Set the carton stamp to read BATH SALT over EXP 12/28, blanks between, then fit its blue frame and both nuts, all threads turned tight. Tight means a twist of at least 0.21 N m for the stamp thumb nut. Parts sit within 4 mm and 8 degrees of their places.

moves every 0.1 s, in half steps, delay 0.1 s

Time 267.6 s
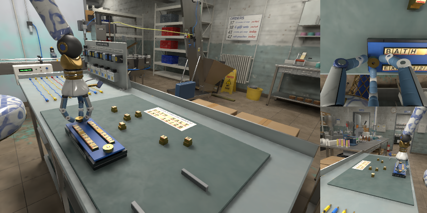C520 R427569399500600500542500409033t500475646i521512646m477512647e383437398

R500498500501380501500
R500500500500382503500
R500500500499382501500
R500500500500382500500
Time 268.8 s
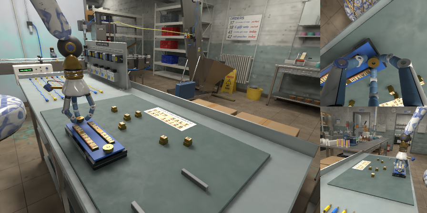C520 R427569399500600500514500599034t500475646i522512646m478513647e392435379

R500500500500380500500
R499500501500382500500
R500500500500384500500e510502479
R500500500500382500500
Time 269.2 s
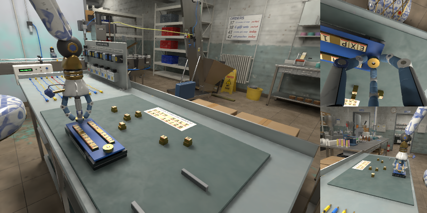C520 R427569399500600500435500576034t500475646i522512646m478513647e395435374

R499500501500380500500
R500502500500382500500
R500502500500382500500t500502500i498499500m503498499
R500504500500386500500t500508500i496498500m505497499
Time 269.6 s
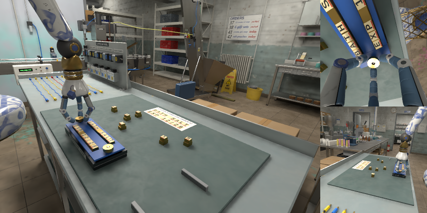C520 R427569399500600500401500511034t500475646i522512646m478513647e397436369

R500504500500392500500t500509500m505497500
R500504500500418500500t500504500i496498500m504498500
R499502499500450500500t500499499i496498500m500501500
R499500499500490500500t500504498i495497498m505498498
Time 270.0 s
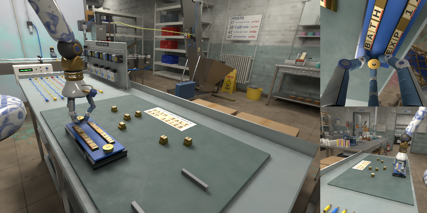C520 R427569399500600500417500444026t500479647i518511647m481510647e401438363

R499500499500526500500t500509496i491494495m511495495
R500500500500564500500t500514495i488492493m515492493
R500498500500596500500t500512495
R500498500500614500500
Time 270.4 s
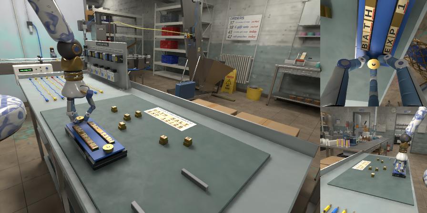C520 R427570399500600500402500480023t500480646i517509646m483510646e400437366

R499498499500618500500
R499498499500618500500
R499498499500618500500
R499498499500620500500
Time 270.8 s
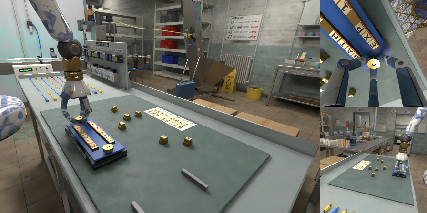C520 R427570399500600500420500560023t500480646i517509646m483510646e396436373

R499498499500620500500
R499498499500620500500
R499498499500620500500
R500498500500618500500
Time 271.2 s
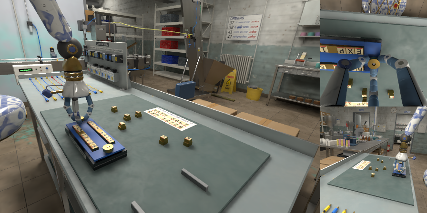C520 R427570399500600500483500599023t500481646i517510646m483510646e394436377

R500498500500618500500
R500498500500618500500
R499498501500618500500i487493493m512491493
R500498500500620500500
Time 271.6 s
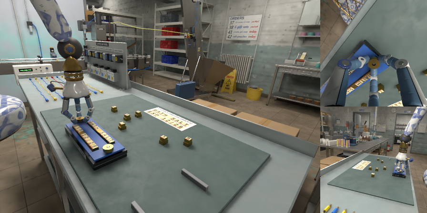C520 R427570399500600500571500570023t500481646i517510646m483510646e391436384

R500498500500618500500e481502534
R500498500501618499500
R500498500500618497500
R500498500500620500500
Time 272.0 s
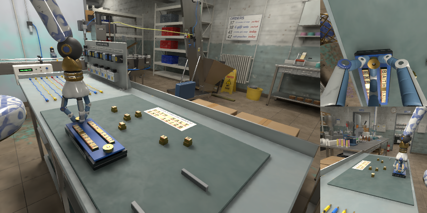C520 R427570399500600500600500492023t500481646i517510646m483509646e387436391

R500498500500618500500
R500498500500618500500
R500498500500618500500
R500498500500618500500
